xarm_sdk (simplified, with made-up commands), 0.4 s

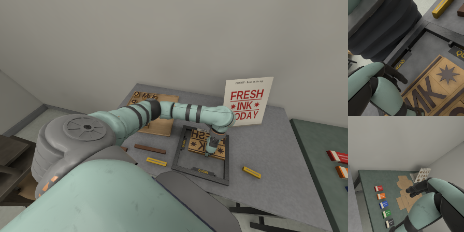R 399 -305 1459, 0 0 -100, 77 -64 0, 81, tips 13 -10 103, 18 89 104, 3 90 105. L 345 51 928, 26 9 -96, 91 32 27, 36, tips 13 -6 104, 13 -73 105, 5 -36 62. Base. Head 35 50. Camera 73 44 1473, 49 37 -78, 58 -81 -2
right.set_servo_cartesian([398.6, -305.1, 1459.4, -179.8, -0.1, 49.9])
right.set_gripper_position(850)
right.move_thumb(12.6, -10.3, 103.3)
right.move_index(17.8, 89.0, 104.3)
right.move_middle(3.4, 89.6, 105.3)
left.set_servo_cartesian([345.1, 50.9, 928.2, 164.2, 0.2, 109.4])
left.set_gripper_position(379)
left.move_thumb(12.6, -5.9, 104.3)
left.move_index(12.8, -72.6, 105.4)
left.move_middle(5.5, -36.3, 62.0)
base.move(0.0, 0.0, 0.0)
head.move(35.5, 50.0)

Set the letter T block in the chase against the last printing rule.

right.set_servo_cartesian([398.5, -305.5, 1459.3, -179.8, 0.0, 49.9])
left.set_servo_cartesian([343.3, 74.3, 940.6, 165.1, 0.1, 113.7])
left.set_gripper_position(394)
left.move_thumb(12.8, -5.8, 104.3)
left.move_index(13.1, -72.9, 105.4)
left.move_middle(5.4, -36.5, 61.8)
head.move(35.4, 50.0)
